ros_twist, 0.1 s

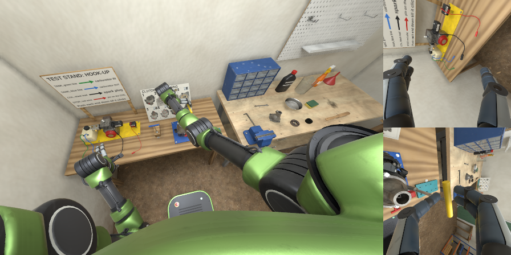R 693 -112 1142, 9 -81 -58, 7 -58 81, 25, tips 0 -21 145, 12 21 146, -12 21 147. L 425 386 1147, 69 33 -65, -58 -28 -76, 126, tips 0 75 145, 12 -74 147, -12 -74 147. Base. Head -12 58. Camera 102 -13 1834, 52 -11 -85, -21 -98 0

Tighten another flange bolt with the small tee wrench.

right_twist: {linear: {x: -0.004, y: 0.035, z: 0.041}, angular: {x: 0.00, y: 0.00, z: 0.00}}
right_gripper: {position: 0.026}
right_thumb: {thumb_x: 0.000, thumb_y: 0.000, thumb_z: 0.000}
right_index: {index_x: 0.000, index_y: 0.000, index_z: 0.000}
right_middle: {middle_x: 0.000, middle_y: 0.000, middle_z: 0.000}
left_twist: {linear: {x: 0.000, y: 0.000, z: 0.000}, angular: {x: 0.00, y: 0.00, z: 0.00}}
left_gripper: {position: 0.126}
left_thumb: {thumb_x: 0.000, thumb_y: 0.000, thumb_z: 0.000}
left_index: {index_x: 0.000, index_y: 0.000, index_z: 0.000}
left_middle: {middle_x: 0.000, middle_y: 0.000, middle_z: 0.000}
cmd_vel: {linear: {x: 0.000, y: 0.000}, angular: {z: 0.00}}
head: {pan: 0.00, tilt: 0.00}
